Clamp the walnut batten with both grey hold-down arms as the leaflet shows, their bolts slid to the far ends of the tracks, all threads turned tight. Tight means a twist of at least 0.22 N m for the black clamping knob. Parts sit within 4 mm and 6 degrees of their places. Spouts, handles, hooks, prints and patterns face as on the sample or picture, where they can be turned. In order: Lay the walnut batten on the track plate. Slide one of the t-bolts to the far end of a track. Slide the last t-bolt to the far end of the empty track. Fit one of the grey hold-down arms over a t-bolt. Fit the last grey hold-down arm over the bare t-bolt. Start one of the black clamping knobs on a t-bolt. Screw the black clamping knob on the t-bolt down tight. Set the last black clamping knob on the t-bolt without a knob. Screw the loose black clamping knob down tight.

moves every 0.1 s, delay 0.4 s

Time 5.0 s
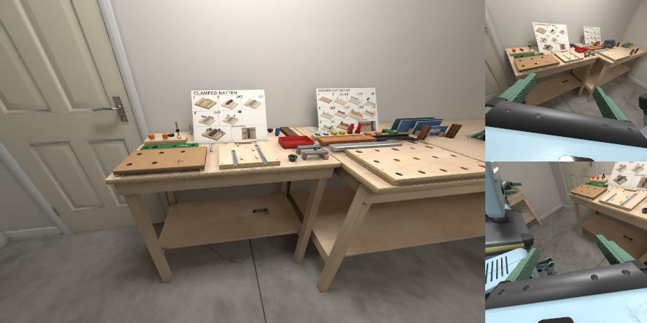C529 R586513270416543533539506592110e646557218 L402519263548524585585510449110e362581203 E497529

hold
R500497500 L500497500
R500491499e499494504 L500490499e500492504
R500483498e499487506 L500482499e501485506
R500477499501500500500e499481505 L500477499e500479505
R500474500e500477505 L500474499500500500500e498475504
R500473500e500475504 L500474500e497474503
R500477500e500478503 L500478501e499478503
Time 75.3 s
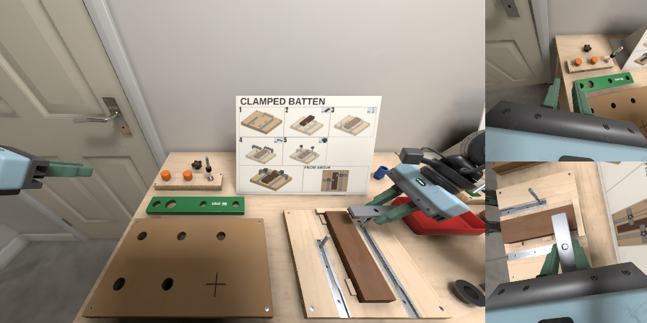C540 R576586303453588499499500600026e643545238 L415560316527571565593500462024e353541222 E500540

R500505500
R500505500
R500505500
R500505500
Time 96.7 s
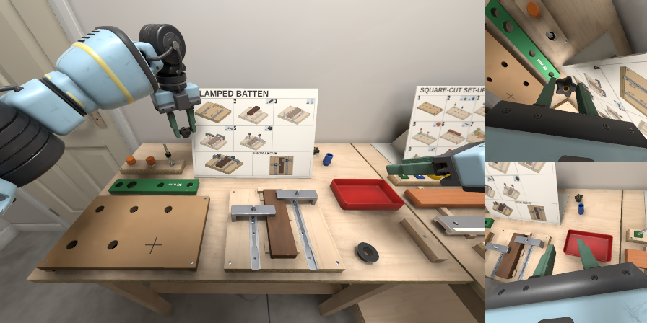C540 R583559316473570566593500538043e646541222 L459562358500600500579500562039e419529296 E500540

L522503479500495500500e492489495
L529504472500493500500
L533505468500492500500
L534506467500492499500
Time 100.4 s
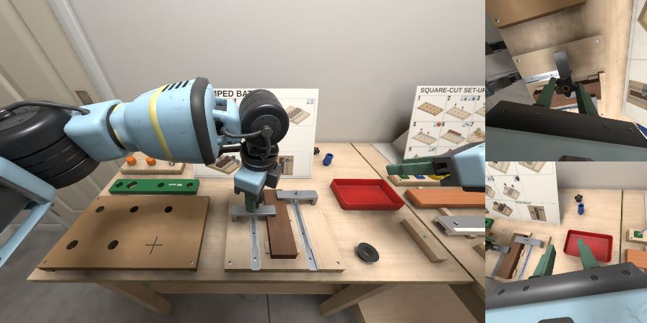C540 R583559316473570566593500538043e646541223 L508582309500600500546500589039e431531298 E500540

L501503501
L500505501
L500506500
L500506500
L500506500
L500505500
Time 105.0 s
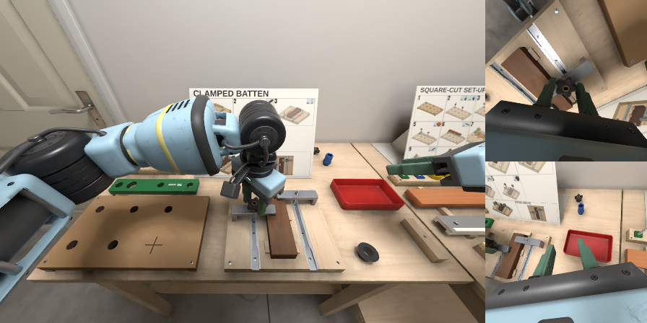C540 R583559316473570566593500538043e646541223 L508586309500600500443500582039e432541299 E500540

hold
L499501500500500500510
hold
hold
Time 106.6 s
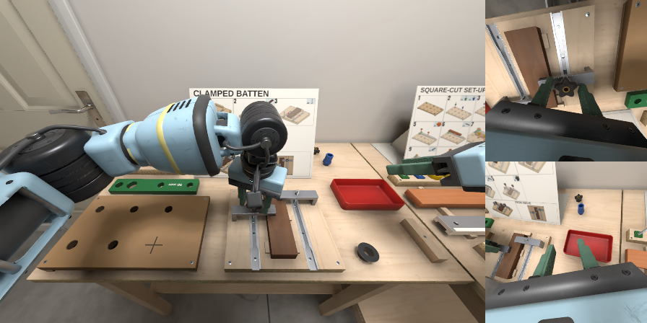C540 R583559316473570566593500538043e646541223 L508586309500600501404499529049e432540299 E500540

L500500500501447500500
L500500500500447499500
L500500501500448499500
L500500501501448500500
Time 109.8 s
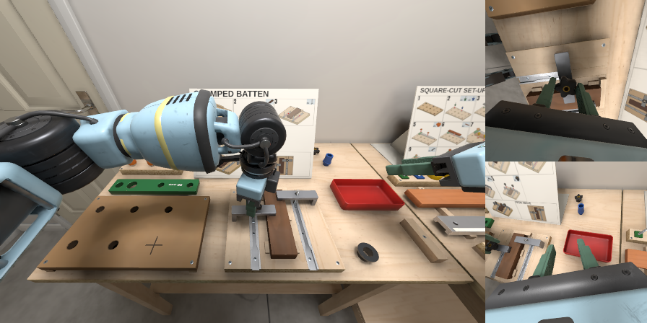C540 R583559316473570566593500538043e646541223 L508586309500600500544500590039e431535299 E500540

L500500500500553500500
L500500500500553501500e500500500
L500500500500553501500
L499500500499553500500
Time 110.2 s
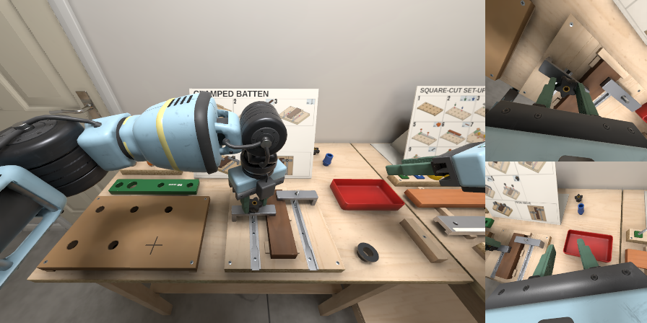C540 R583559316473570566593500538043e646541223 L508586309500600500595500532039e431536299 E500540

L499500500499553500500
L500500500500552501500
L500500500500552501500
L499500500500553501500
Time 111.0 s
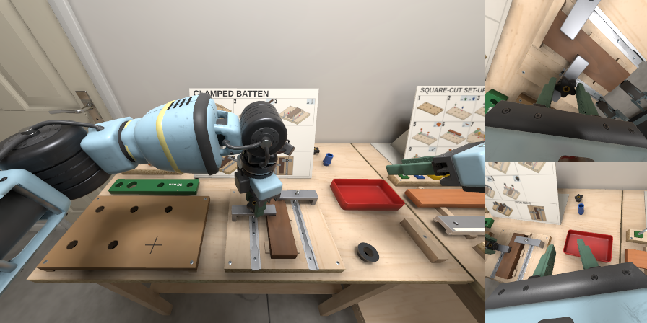C540 R583559316473570566593500538043e646541223 L508586309500600500529500404039e432538299 E500540

L500500500500553501500
L499500500500553501500
L499501500500553501500
L500501500500553500500
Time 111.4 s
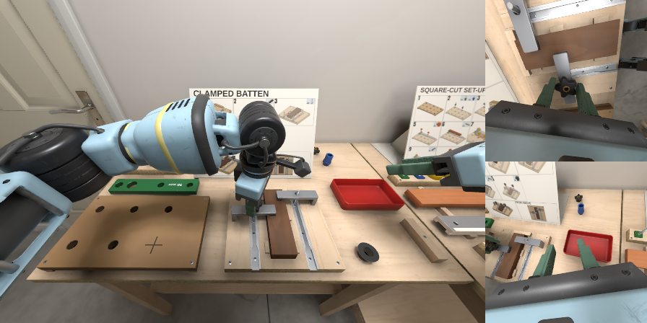C540 R583559316473570566593500538043e646541223 L508586309500600500450500413039e431540299 E500540

L500501500499553501500
L500501500499553501500
L500501500500552501500
L499501500500552500500
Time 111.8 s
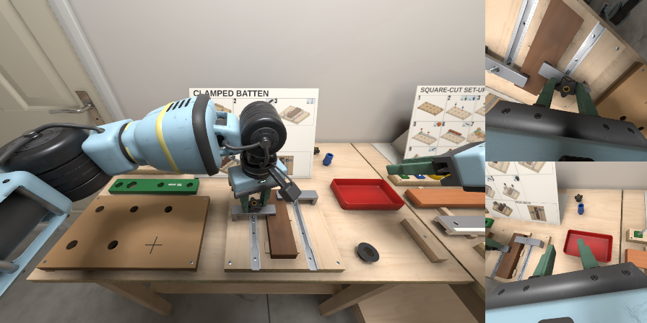C540 R583559316473570566593500538043e646541223 L508586309500600500403500476039e431540299 E500540

L499501500499553500500
L500501500499550501500
L500501500500531501500
hold
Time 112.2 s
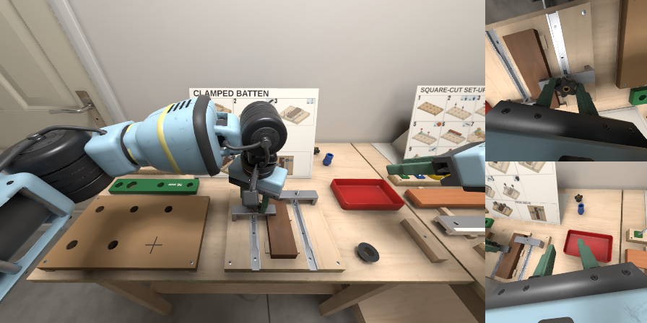C540 R583559316473570566593500538043e646541223 L508586309500600500415499553039e432541299 E500540

hold
L500500500500500500500
L500500500500500500510
hold
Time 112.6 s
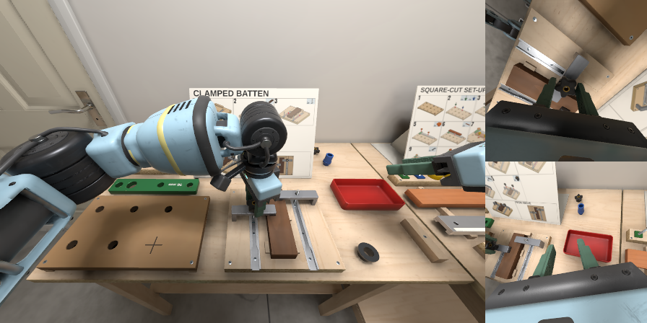C540 R583559316473570566593500538043e646541223 L508586309500600500466500594039e432541299 E500540

hold
hold
L500500500500496500500
L500500500500478500500
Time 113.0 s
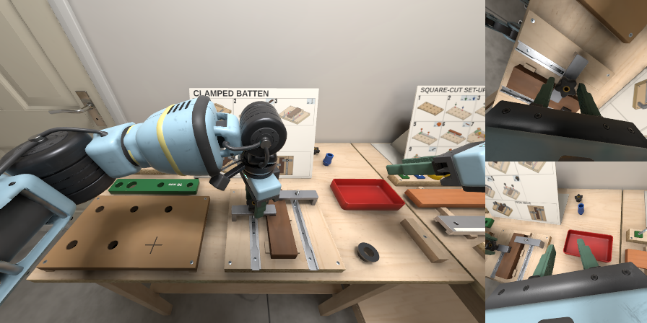C540 R583559316473570566593500538043e646541223 L508586309500600500467500594049e432541299 E500540

L500500499500458500500
L500500499500449500500e500497500
L500500500501447500500
L500500500501447500500
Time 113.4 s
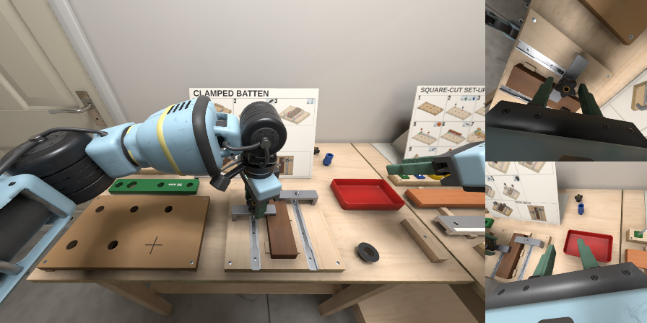C540 R583559316473570566593500538043e646541223 L508586309500600500461500592049e432541299 E500540

L500500500501447499500
L500500500500447499500
L500500500500447499500
L500500500500447500500e501496500
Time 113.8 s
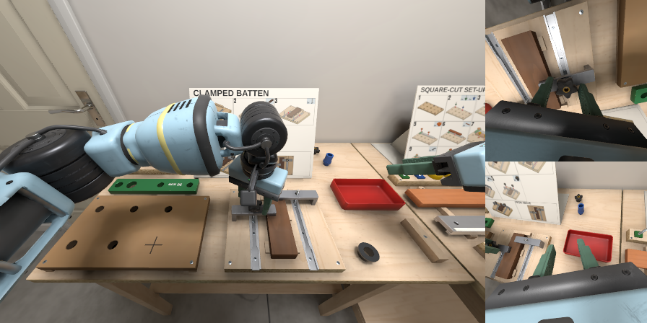C540 R583558316473570566593500538043e646541223 L508586309499600500408499539049e432540299 E500540

L500500500500447500500
L500500500501447500500
L500500500501447500500
L500500500501448499500
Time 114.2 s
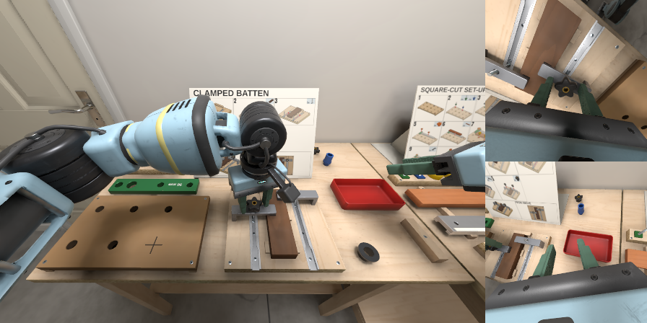C540 R583558316473570566593500538043e646541223 L508586309500600500408500460049e432540299 E500540

L500500500500448499500
L500500500500447500500
L500500500500447500500
L500500500501447500500e498493499
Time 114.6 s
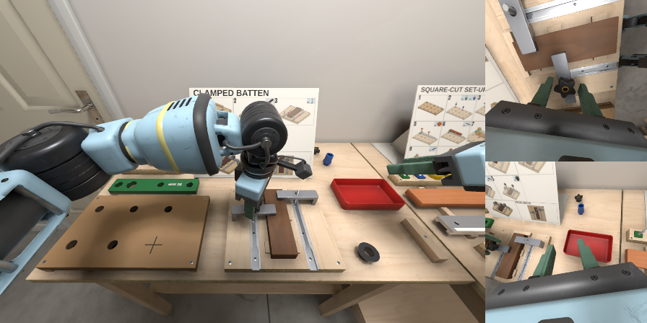C540 R583558316473570566593500538043e646541223 L508586309499600500465500406049e432539299 E500540

L500500500501447500500
L500499500500447499500
L500501500500447499500
L500500500500447500500
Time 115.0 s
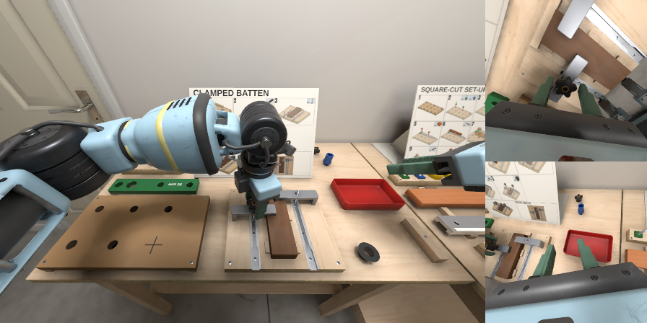C540 R583558316473570566593500538043e646541223 L508586309500600500544500410049e432538299 E500540

L500500500500447500500
L500500500501447500500
L500500500501447500500
L500500500500447500500
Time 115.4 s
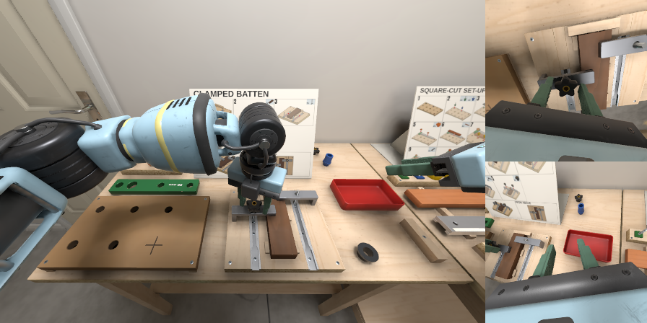C540 R583559316473570566593500538043e646541223 L508587309500600500595500470049e431537299 E500540

L500499500500448500500
L500499500500448500500
L500500500501451499500e499493499
Re500501500 L500500500501469499500
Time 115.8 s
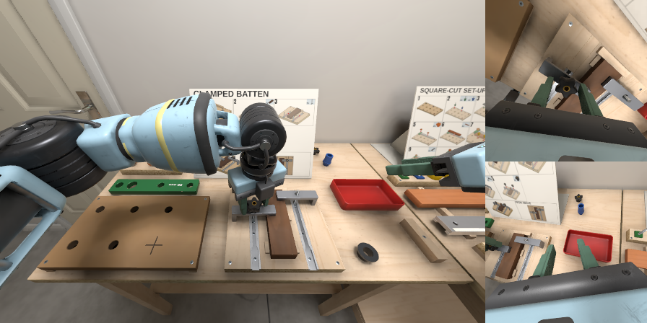C540 R583559316473570566593500538043e646541223 L508587309500600500588500548049e431536299 E500540

L500500500500489500500
hold
L501499501500500500460
L500500500500500500460
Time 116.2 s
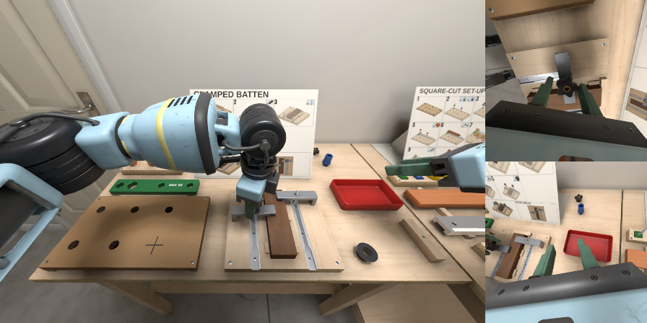C540 R583560316473570566593500538043e646542223 L508587309500600501533499594049e431535299 E500540

L500500500500500500460
L500500500500501500490
L500500500500504500490
L500500500500522500490
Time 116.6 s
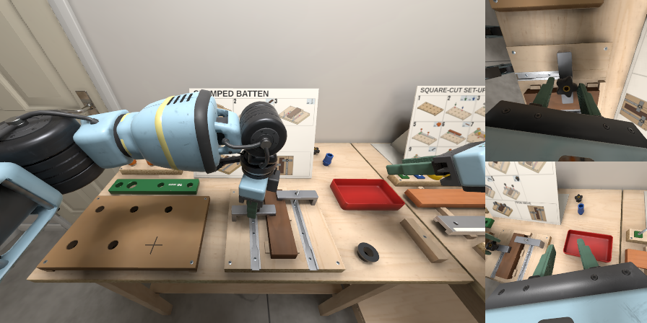C540 R583559316473570566593500538043e646541223 L508586309500600500529500596040e431534298 E500540

L500500500499542500500
L500500500499551501500
L500500500500553501500
L500500500500554500500
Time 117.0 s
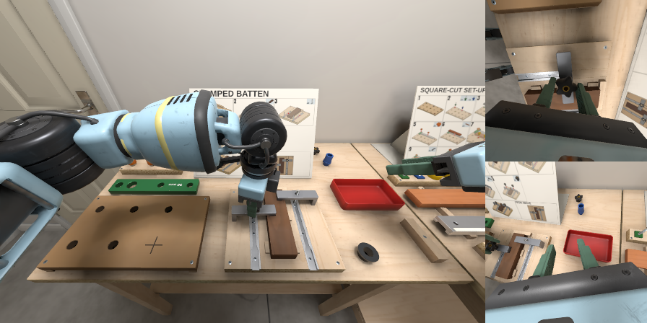C540 R583559316473570566593500538043e646541223 L508586309500600500535500594039e431534298 E500540

L499500500500553500500
L499500500500553500500e499500500
L500500500500553501500
L500501500500553501500
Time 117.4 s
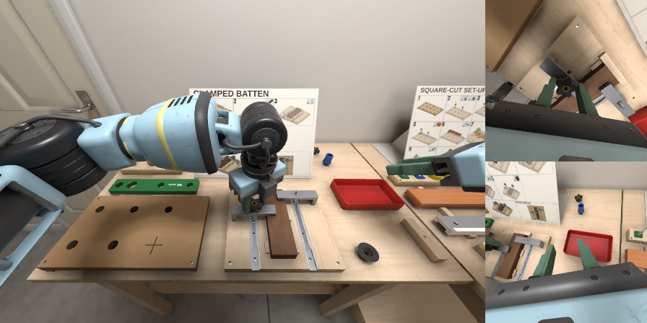C540 R583559316473570566593500538043e646541223 L508586309499600500591500542039e432536299 E500540

L500501500499553501500
L500500500499553500500
L500500500500553500500
L500500500500553500500
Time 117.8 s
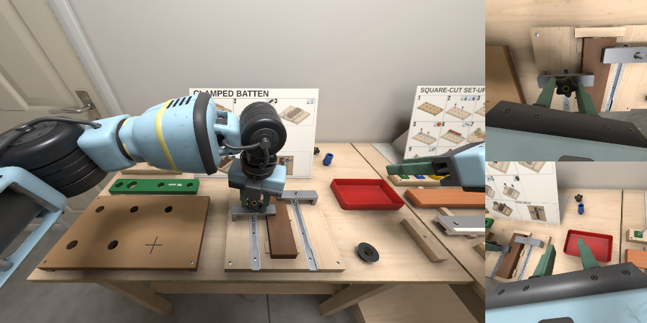C540 R583559316473570566593500538043e646541223 L508586309500600501593501464039e431537299 E500540

L500501500500553501500
L500501500499553501500
L500501500499553500500
L500501500499553500500
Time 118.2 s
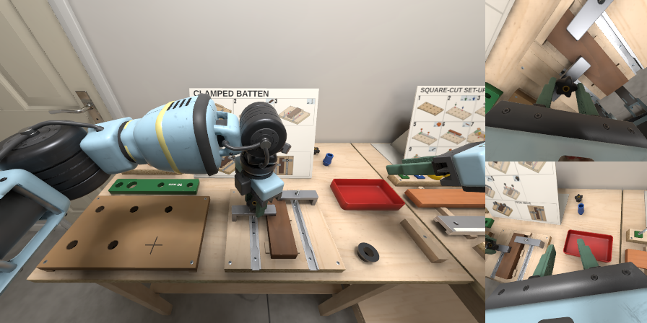C540 R583559316473570566593500538043e646541223 L508586309500600500538500408039e431538299 E500540

L500501499500553500500
L500501499500553500500e500499500
L500501500499553501500
L500501500499553501500
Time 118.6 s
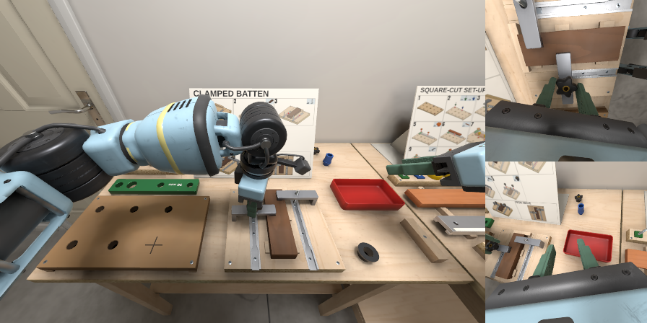C540 R583559316473570566593500538043e646541223 L508586309500600500460500408039e432539299 E500540

L500501500499553500500
L500501499499553500500
L500501499500553500500
L500501499500554501500
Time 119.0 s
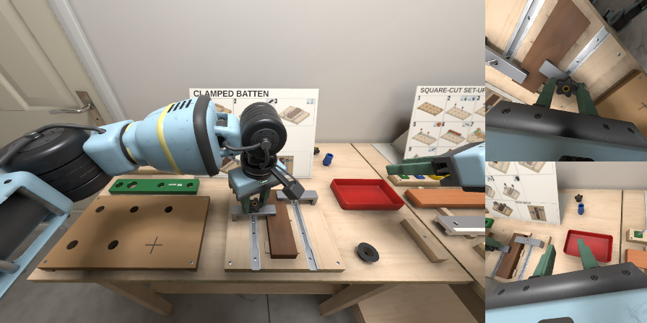C540 R583559316473570566593500538043e646541223 L508586309500600500406500466039e432540299 E500540

L500501500499553501500
L500501500499553501500
L500501499499550500500
L500501499500531500500
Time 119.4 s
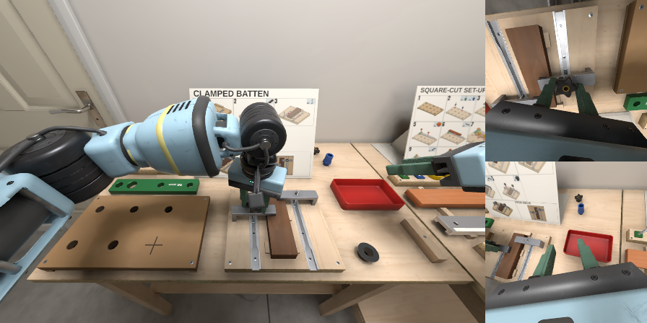C540 R583559316473570566593500538043e646541223 L508586309500600501410500544039e432541299 E500540

hold
hold
L500501500499500500500
hold
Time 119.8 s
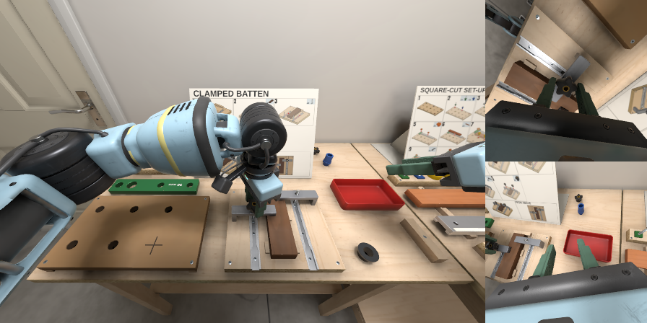C540 R583559316473570566593500538043e646541222 L508586309500600500464499593039e432541299 E500540

hold
L500501500500500500510
hold
hold
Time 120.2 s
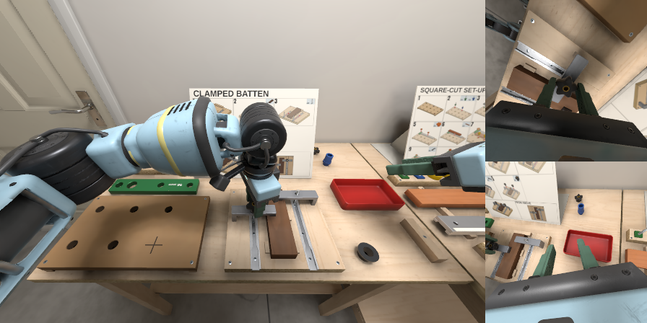C540 R583559316473570566593500538043e646541223 L508586309500600500468500595039e432542299 E500540

hold
L500500500500496500500
L500500500500477500500
L500500499500457500500e500497500
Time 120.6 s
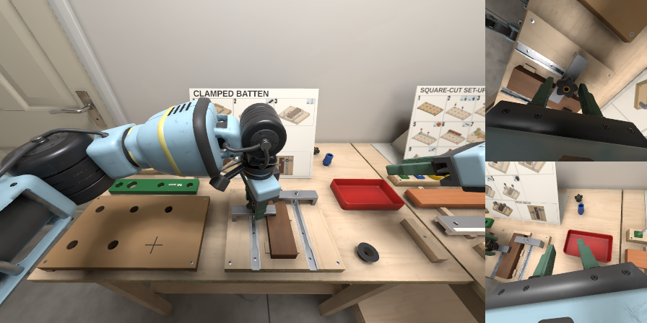C540 R583559316473570566593500538043e646541223 L508587309500600500468500595049e432542299 E500540

L500500499501449500500
L499499500501447500500
L499499500500447499500
L500500500500447499500
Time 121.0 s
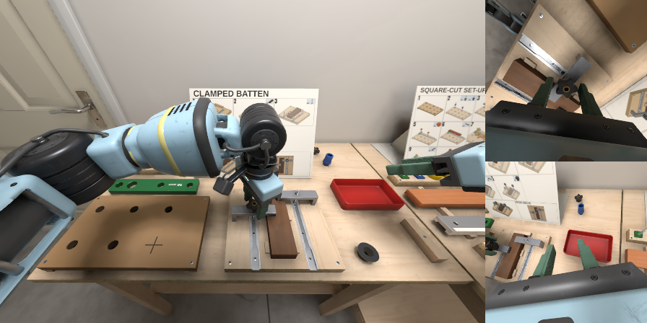C540 R583559316473570566593500538043e646541223 L508587309500600500446500584049e432542299 E500540

L500500500500447500500
L500500500500447500500
L500500500501447500500e501496500
L500500500501447500500
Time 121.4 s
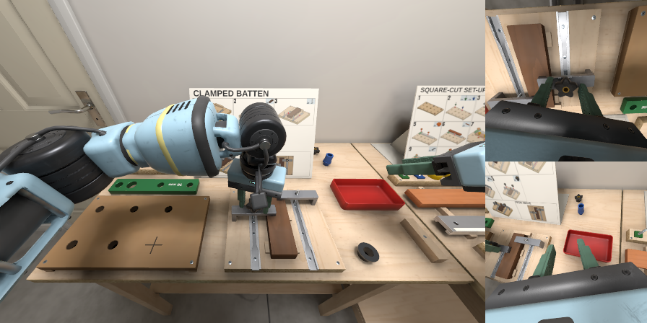C540 R583559316473570566593500538043e646541223 L508586309500600500402500520049e432541299 E500540

L501499500501448499500
L500500500500447499500
L500500500500447499500
L500500500500447500500
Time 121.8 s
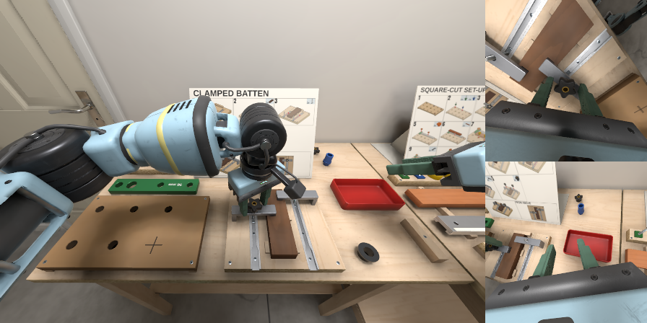C540 R583559316473570566593500538043e646541223 L508586309499600500418500443049e432540299 E500540

L500500500500447500500e501496500
L500500500501447500500
L500500500501447500500
L500500500500447500500
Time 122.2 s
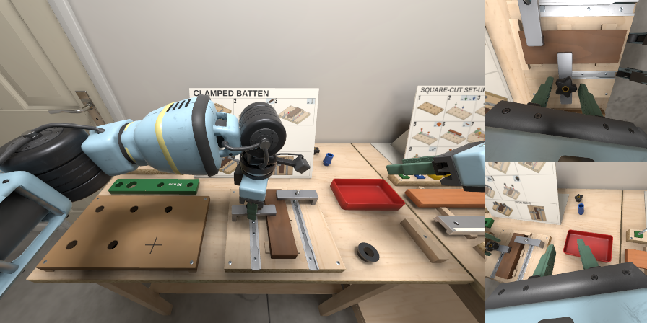C540 R583558316473570566593500538043e646541223 L508586309500600500485500401049e431539299 E500540

L500500500500447499500
L500500500501447499500
L500500500501448500500
L500500500500448500500e500493499
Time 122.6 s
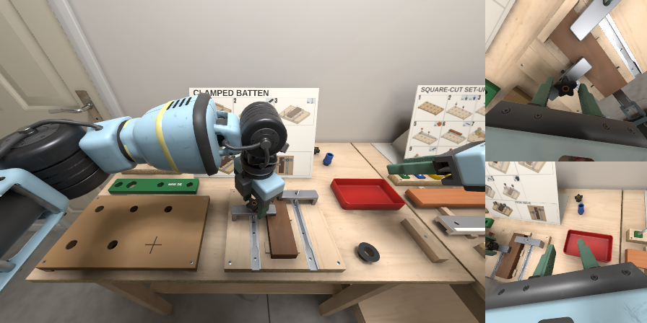C540 R583558316473570566593500538043e646541223 L508586308500600500561500421049e431538299 E500540

L500500500500447500500
L500500501500447500500
L500501500500447500500
L500500500501447500500
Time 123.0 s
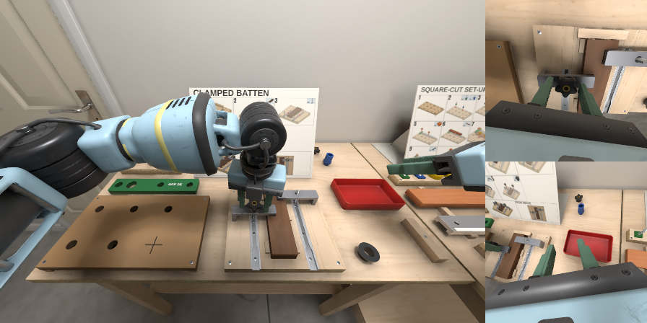C540 R583558316473570566593500538043e646541223 L508586309500600500599500489049e431537299 E500540

L500500500501447499500
L500500500500451499500
L500500500500469500500
hold
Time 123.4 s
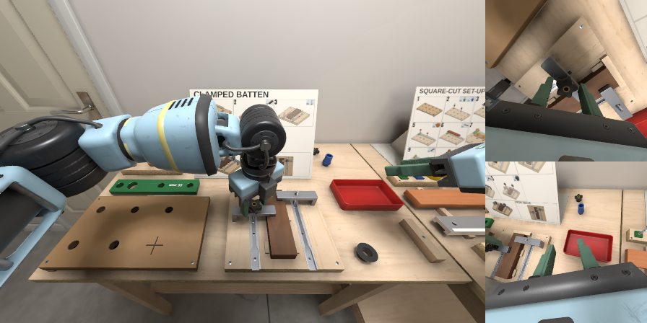C540 R583560316473570566593500538043e646541222 L508587309499600500576500564049e431536299 E500540

hold
L500500500500500500460
L500500500500500500460
L500500500500500500460
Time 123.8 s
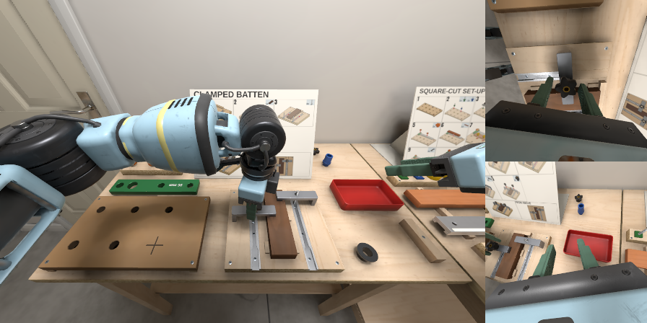C540 R583560316473570566593500538043e646541222 L508588309500600500529500596049e431536299 E500540

L500500500500500500490
L500500500500504500490
L500500500500523500490
L500500500500543500500
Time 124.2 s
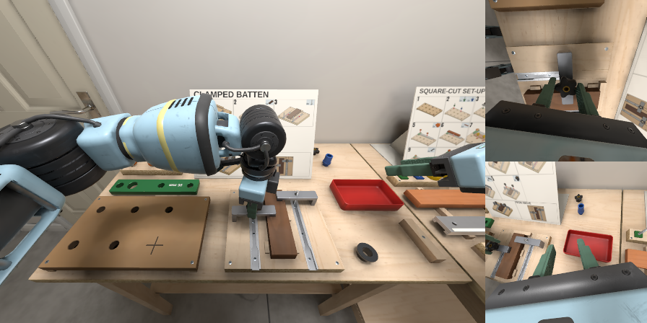C540 R583560316473570566593500538043e646541223 L508588309500600500529500596039e431536299 E500540

L500500500499551500500
L500500500499552501500
L500500500500553501500
L500500500500553500500
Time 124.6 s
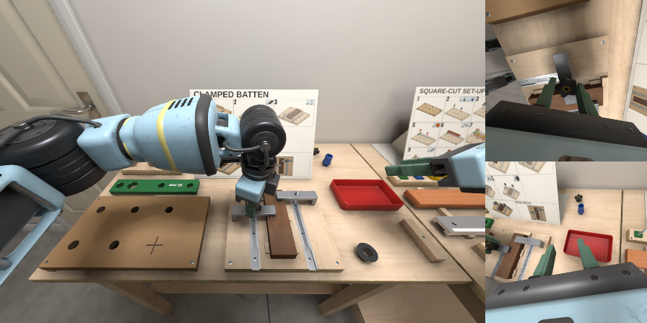C540 R583560316473570566593500538043e646541223 L508588309500600500551500586039e431536299 E500540

L500500500499553500500
L500500500499553500500
L500500499500553500500
L500500499500553500500
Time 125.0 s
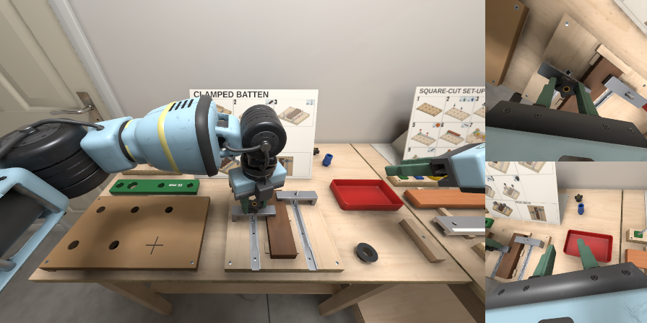C540 R583560316473570566593500538043e646541223 L508588309499600500597500523039e432537299 E500540

L500500500500553501500
L500500500499553501500
L499500500499553501500
L499500500500553500500
